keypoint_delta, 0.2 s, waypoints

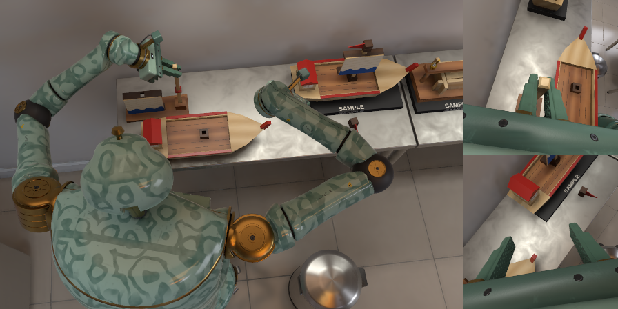R 200 1213 641, 36 81 46, 82 -4 -58, 79. L -133 1258 747, 71 70 9, 12 0 -99, 11. Base. Camera 2342, 2 93 36, 100 -2 0

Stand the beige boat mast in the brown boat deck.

R500500500 L510469486498499511501499489 B500500500
